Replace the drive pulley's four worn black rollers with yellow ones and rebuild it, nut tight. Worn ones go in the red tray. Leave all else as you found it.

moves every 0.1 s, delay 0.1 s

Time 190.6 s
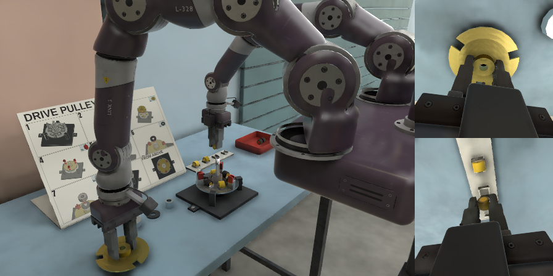C521 R511617519500600501427500568018e551509489 L457627393500600500568500573033e477503390

R497473468500493499500
R496475457500491499500
R495475452499491500500
R494477452499490500500
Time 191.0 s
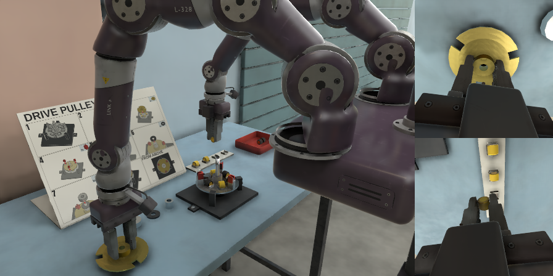C521 R509606504500600501420499559018e550496478 L457627393500600500568500573033e477503390

R494480452499490499500
R494482450499489499500
R494487449499487500500
R494492448499485500500
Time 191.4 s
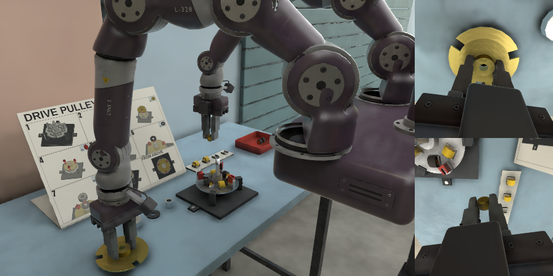C521 R505597483500600501411499545018e550488464 L457627393500600500568500573033e477503390

R495497451499485500500
R496502458499487500500
R497511470499491500500
R498521481499494500500
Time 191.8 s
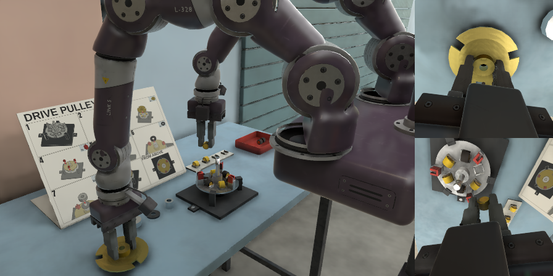C521 R503596465500600501404500528018e549487456 L457627393500600500568500573033e477503390

R500527491
R501528497
R501526500
R502522500
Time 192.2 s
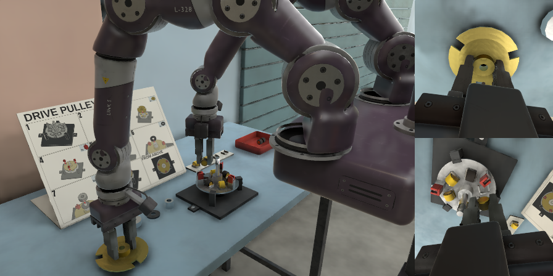C521 R502607460501600500403501523018e544495454 L457627393500600500568500573033e477502390

R502513500
hold
hold
hold
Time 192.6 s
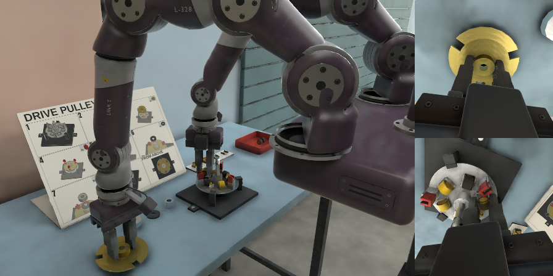C521 R502614460500600500403500523018e542499454 L457627393500600500568500573033e477502390

R502501500
R502504499
R502507499
R502507500
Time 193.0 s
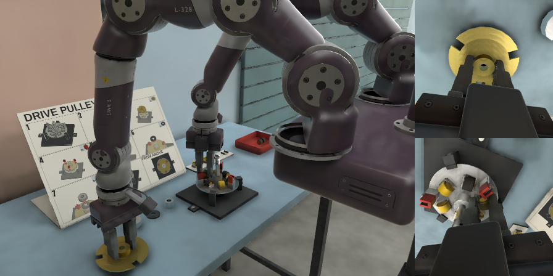C521 R502616459500600500403500523018e542501454 L457627393500600500568500573033e477502390

hold
R501500500
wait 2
R501500500
R501502500500499500510
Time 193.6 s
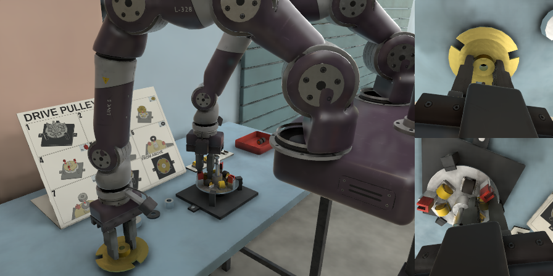C521 R502617459500600500403500523018e541502454 L457627393500600500568500573033e477502390

R501501500500499500506
R503501500
hold
hold
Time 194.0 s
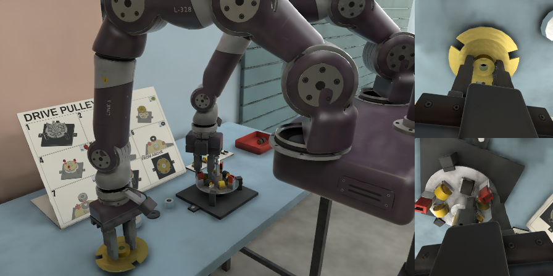C521 R502618460500600500402500522024e541502454 L457627393500600500568500573033e477502390

hold
hold
hold
R502486500
R502473500
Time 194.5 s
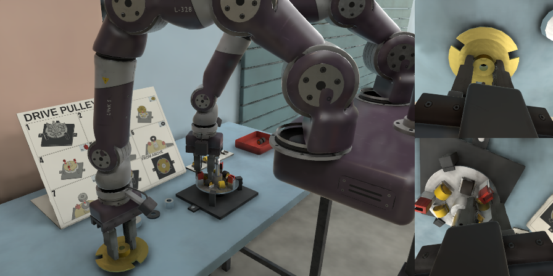C521 R502617460500600500402500522024e541503454 L457627393500600500568500573033e477502390

R502463500
R502459499500499500500
R503467497500494500500
R503480494500486499500
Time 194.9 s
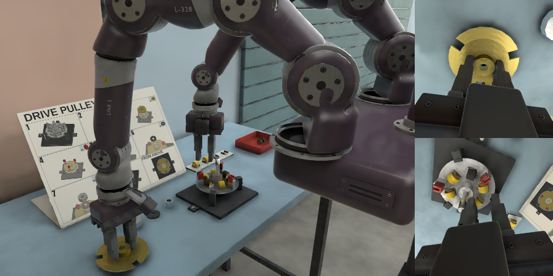C521 R502601459499600500402499520024e546491453 L457627393500600500568500573033e477502390

R503489493500476499500
R504496492500468500500
R504499489500462500500
R505500487500458500500
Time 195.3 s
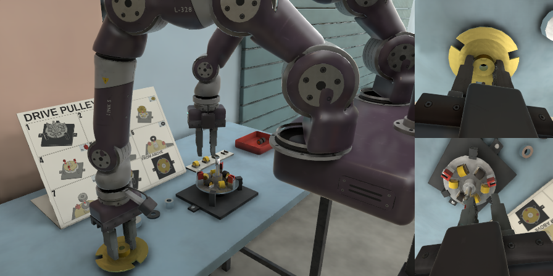C521 R503598455500600500404500472024e548487450 L457627393500600500568500573033e477503390

R506500487500457500500
R505500489500462500500
R503500494500478500500
R502500498500493500500
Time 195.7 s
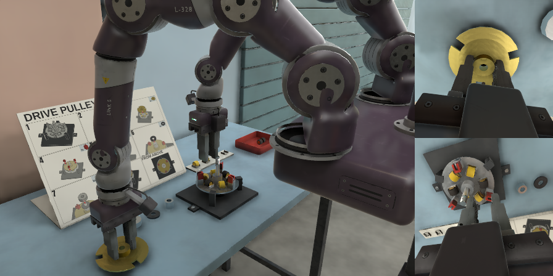C521 R504598451500600500431500427024e549487448 L457627393500600500568500573033e477502390

hold
hold
R502512500
R501525500
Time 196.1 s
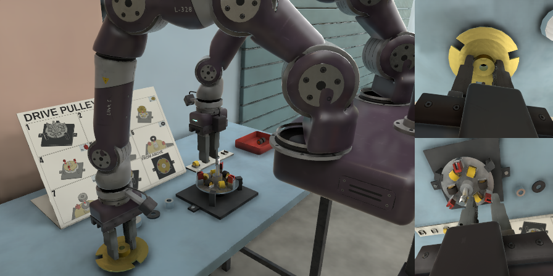C521 R504599450500600500432500427024e548487448 L457627393500600500568500573033e477503390

R501529501
R501527501
R501523500
R502518500
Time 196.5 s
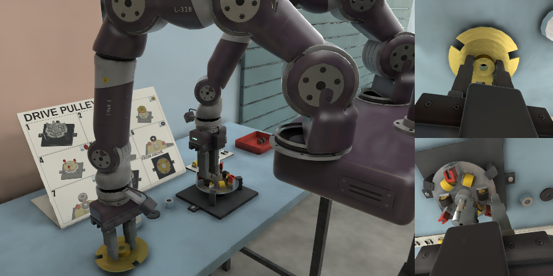C521 R504613451501600500432501427024e543497448 L457627393500600500568500573033e477502390

R502510500
hold
hold
hold
R501504500
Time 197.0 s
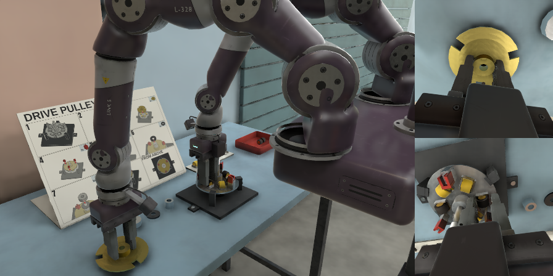C521 R504616451500600500432500427024e542499448 L457627393500600500568500573033e477502390

R501508500
hold
hold
R502500501500500500492
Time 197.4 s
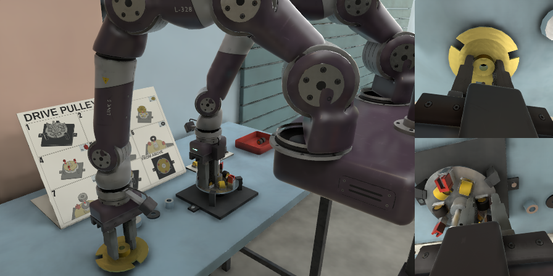C521 R504618451500600500432500427025e541501448 L457627393500600500568500573033e477502390

R503500502
hold
hold
hold
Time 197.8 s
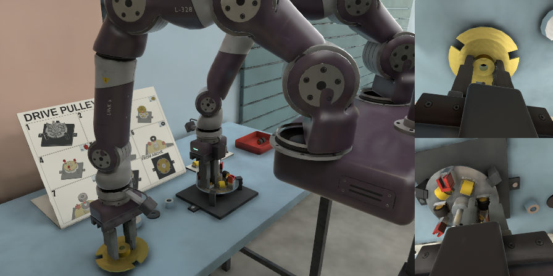C521 R504618451500600500432501427019e541501449 L457627393500600500568500573033e477503390

hold
R502496500
R502491500
R501486500
R501481500500500501490
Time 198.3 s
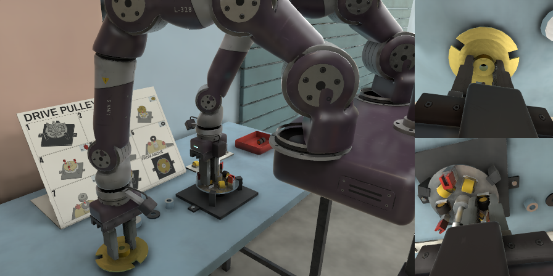C521 R505615451500600500432501427019e542499448 L457627393500600500568500573033e477503390

R502468500500500501490
R503458501500500500490
R505463507500503499500
R509474516499507499500
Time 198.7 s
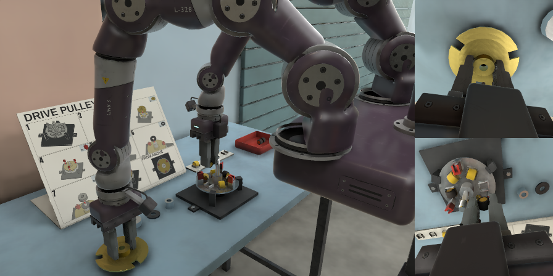C521 R505601452499600500431500427018e547489448 L457627393500600500568500573033e477502390

R514486528499513499500
R520496540500518499500
R523502547501522500500e506495527 Le501500500
R525504549501523500500
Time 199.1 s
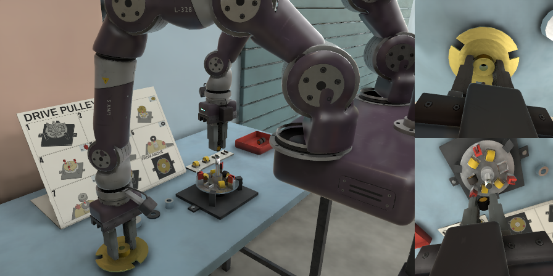C521 R511596466500600499417499445018e552483456 L457627393500600500568500573033e477503390

R526507550501523500500
R526510550501523500500
R525512550501523499500
R525514550501523499500
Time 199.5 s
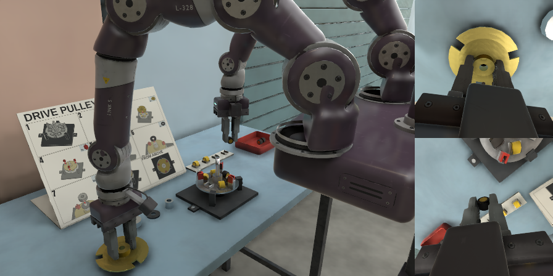C521 R522600487500600499403499477018e556483469 L457627393500600500568500573033e478503390

R525514550501523500500
R525514550501523500500
R526514550501523500500
R525513549501523500500
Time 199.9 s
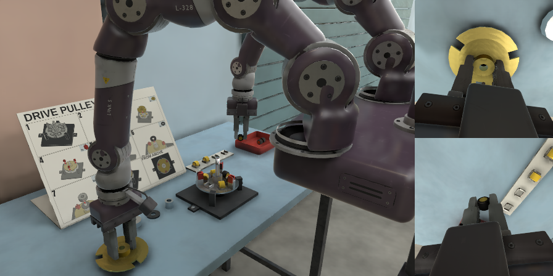C521 R534607512500600499401500517018e562491488 L457627393500600500568500573033e478503390

R525514550501523500500
R525514550501523499500
R525514550501523499500
R524513548502522500500
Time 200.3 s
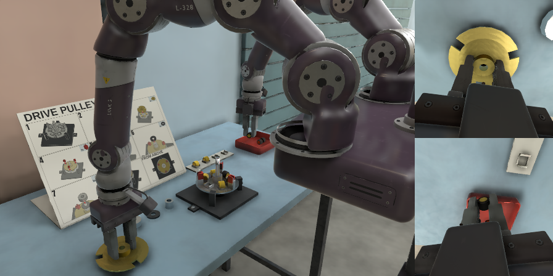C521 R543613531500600498411501546018e567497498 L457627393500600500568500573033e478503390

R521511541502519500500
R516509531501515500500
R509505517501509500500
R503501505
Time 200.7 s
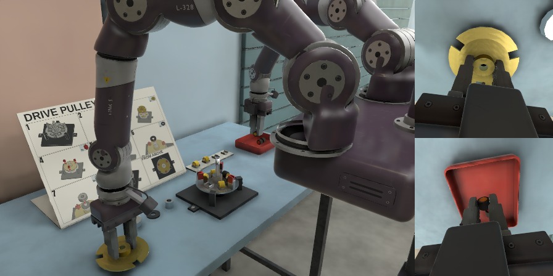C521 R551618548500600499427500568018e574507508 L457626393500600500568500573033e478503390

hold
hold
hold
hold
R502513501
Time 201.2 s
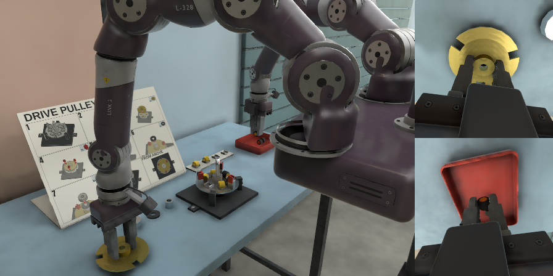C521 R551618548500600500427500568018e574507508 L457627393500600500568500573033e478503390

R502525501
R502524501
R502517500
R501508500
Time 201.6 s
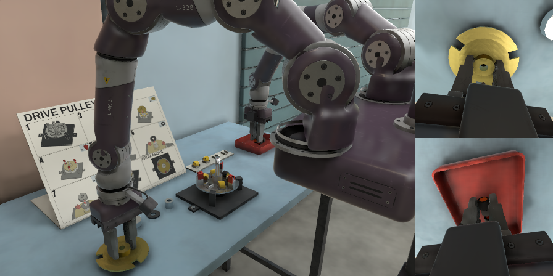C521 R551626549500600499427501568018e573515510 L457627393500600500568500573033e478503390

hold
hold
R501499499
R501499499500500500510
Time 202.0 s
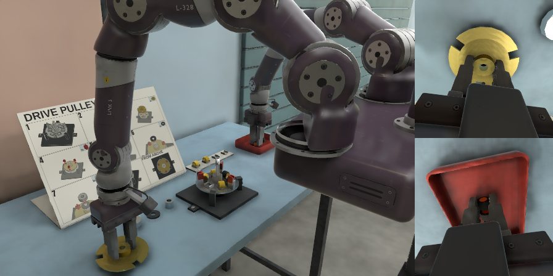C521 R551628549500600500427500568018e573516510 L457627393500600500568500573033e478503390

hold
hold
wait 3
R501488500
R500476499
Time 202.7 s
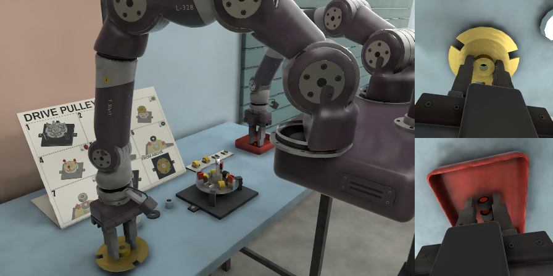C521 R551628548500600500427500568028e573515510 L457627393500600500568500573033e478503390

R495471494
R487474488
R475485480
R465496472
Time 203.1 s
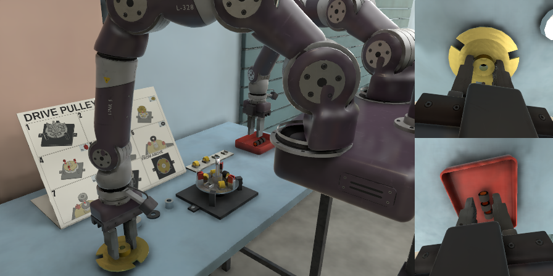C521 R548617546500600500427500569028e572507507 L457626393500600500568500573033e478503390

R460501468
R457501466
R456502465
R456502464
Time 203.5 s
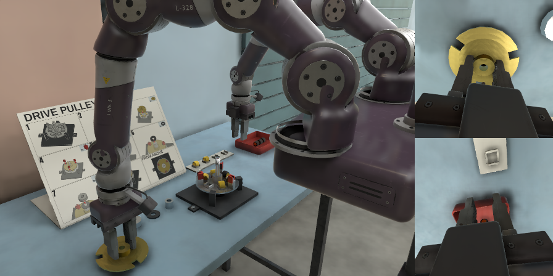C521 R528617531501600500427500569028e558507496 L457627393500600500568500573033e478503390

R455502464
R456502465
R463502470
R472501477
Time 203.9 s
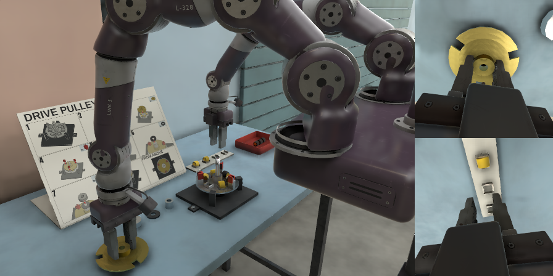C521 R511618517501600500427500569028e550510488 L457627393500600500568500573033e478503390

R485500487
hold
hold
hold
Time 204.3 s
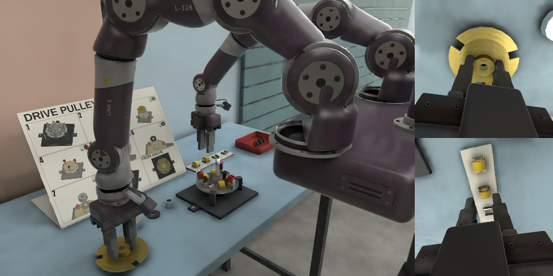C521 R502619511501600500427500568028e546513484 L457627393500600500568500573033e478503390

R501509501
R501519501
R501520501
R501517501
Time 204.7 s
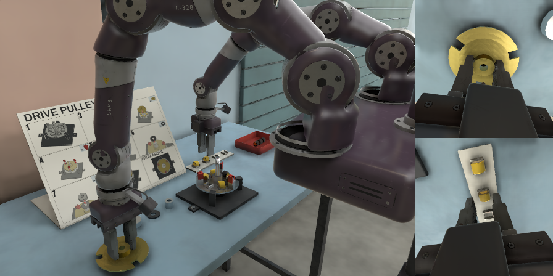C521 R502623511501600500427500568028e545517485 L457627393500600500568500573033e478503390

R502510500
hold
hold
hold
